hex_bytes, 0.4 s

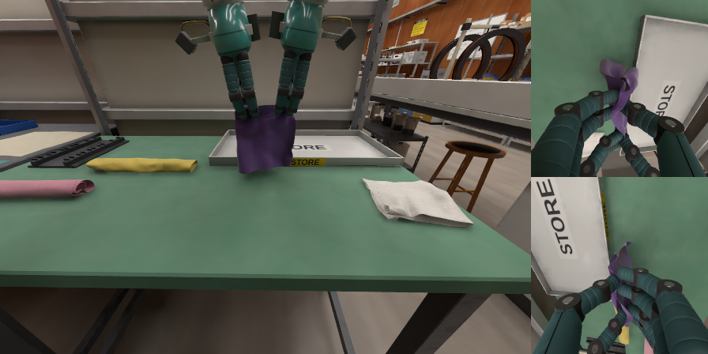R 36 55 380, -14 97 19, -3 19 -98, 0, tips 0 -7 144, 12 6 145, -12 4 146. L -32 59 375, 16 97 18, -3 -18 98, 0, tips 0 6 144, 12 -8 145, -12 -9 146. Base. Head 0 29. Camera 206, 0 48 88, 100 0 0

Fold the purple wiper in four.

8358D394A9057FE804FFF800800800800800800800800800843739935707811800FFF800800800800800800800800800800800800800800
